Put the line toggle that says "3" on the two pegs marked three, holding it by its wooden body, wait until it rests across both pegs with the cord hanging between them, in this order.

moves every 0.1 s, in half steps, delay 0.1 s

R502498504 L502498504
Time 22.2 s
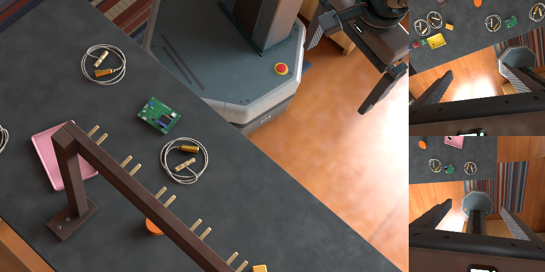C565 R491690473500600500442500581128e438645536 L578722378500600500442500581128e656655414

Le499516492
Le501536487
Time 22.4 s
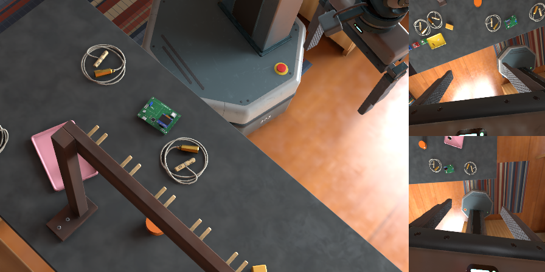C565 R491690473500600500442500581128e438645536 L578722378500600500442500581128e656655414

Le503554481
Le499560478
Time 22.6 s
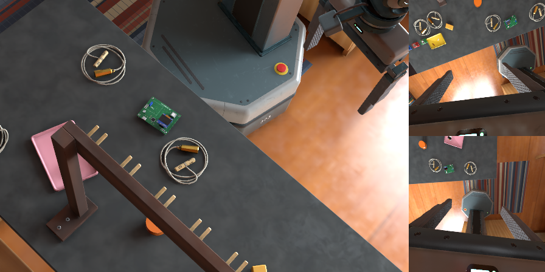C565 R491690473500600500442500581128e439645536 L578722378500600500442500581128e656658413

Le497562477
Le495560478
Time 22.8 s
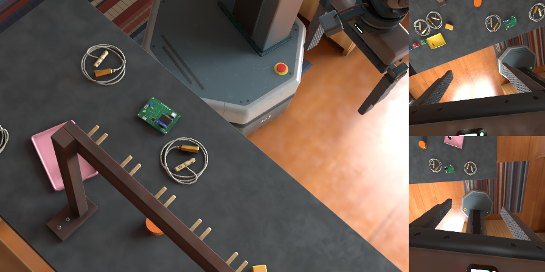C565 R491690473500600500442500581128e439645536 L578722378500600500442500581128e656661413

L498498505500500500460e493558479
L482512514500502500460e484556474
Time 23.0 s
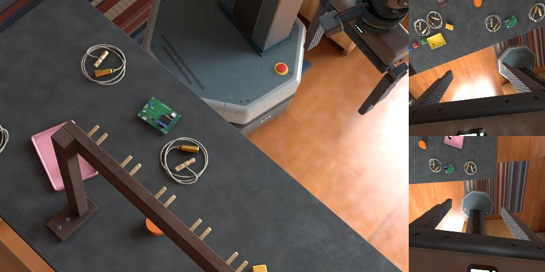C565 R491690473500600500442500581128e439645536 L578722378500600500442500581128e656665411

L462528528498504501460e476556469
L437550545500512504460e466566462
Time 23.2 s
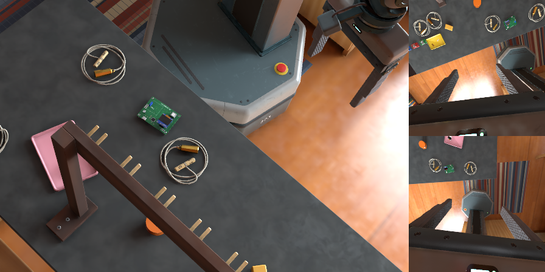C565 R491690473500600500442500581128e439645536 L576724379499600500442500582088e655671409

L416564557500522509469
L402574565499528512500
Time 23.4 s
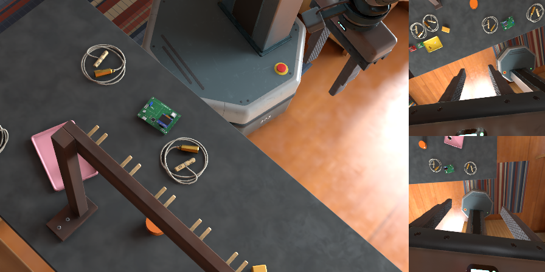C565 R491690473500600500442500581128e439645536 L572728382499600500444499583057e654674407

L396578567499532513500
L394580568500534515500
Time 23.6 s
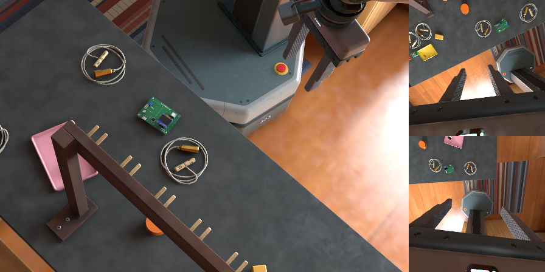C565 R491690473500600500442500581128e439645536 L562735388495600500454498589057e648684402

L393582569500534515500
L393582569500536515500
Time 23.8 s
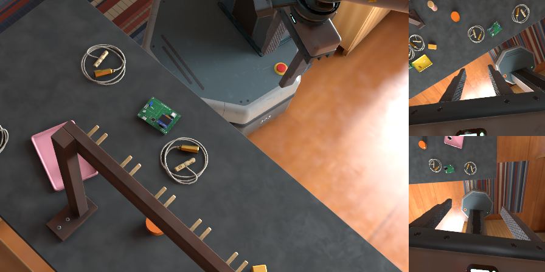C565 R491690473500600500442500581128e439644536 L553742393491600501462496593057e642693399

L393582571500536515500
L395582570500536515500e419604481
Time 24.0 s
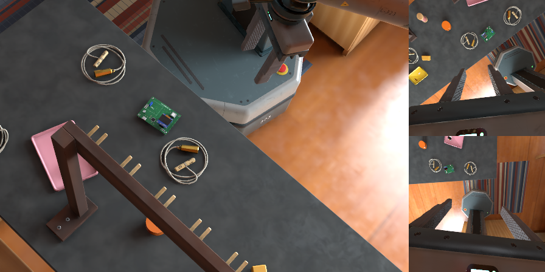C565 R491690473500600500442500581128e439644536 L545749398487599502472495596057e636702396

L397582569498534516500
L397584569498534516500
